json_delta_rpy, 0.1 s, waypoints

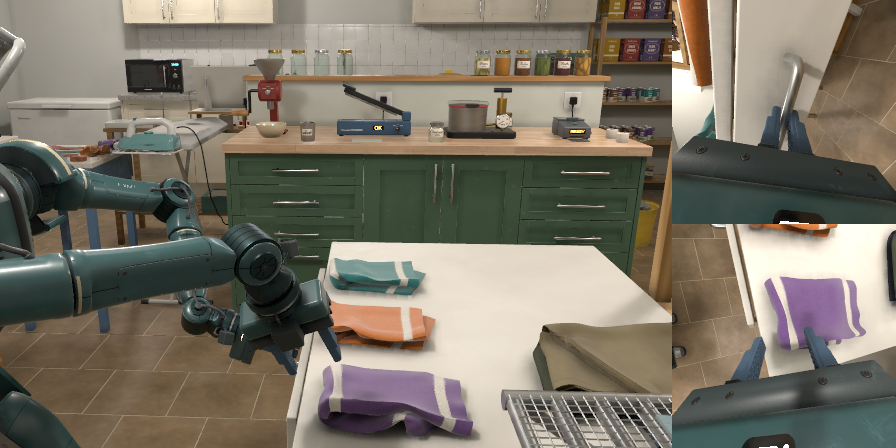R 625 -135 897, 31 40 -86, 94 1 34, 55. L 552 237 714, 95 -1 -32, -32 0 -95, 12. Base. Camera 696 -895 1312, -5 96 -28, 100 5 0

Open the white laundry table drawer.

{"right": {"position": {"x": -1.1, "y": -1.1, "z": 1.0}}, "left": {"position": {"x": -20.0, "y": -1.0, "z": 0.0}, "rotation": {"roll": 0.1, "pitch": 0.4, "yaw": -0.1}, "grip": 0.00}, "base": {"forward": 0.1, "left": 0.1, "turn_left": 0.0}}
